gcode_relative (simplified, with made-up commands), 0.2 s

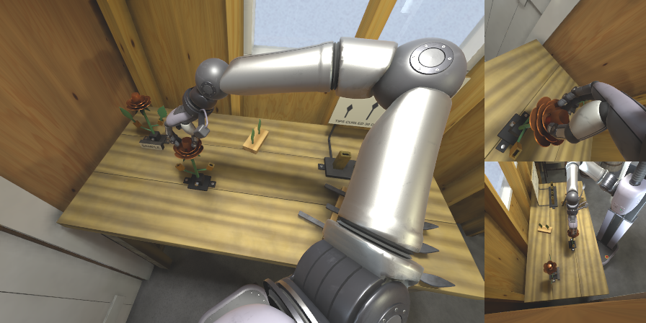R 490 -95 1063, -2 -1 -100, 71 70 -2, 30, tips 12 18 104, 20 61 106, 5 61 105, -9 34 56. Base. Head -31 53. Camera 115 -41 1443, 52 -31 -80, -51 -86 0

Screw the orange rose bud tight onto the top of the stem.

G91 G1 X-0.3 Y0.4 Z0.3 A0.0 B-0.2 C17.9 S29.5
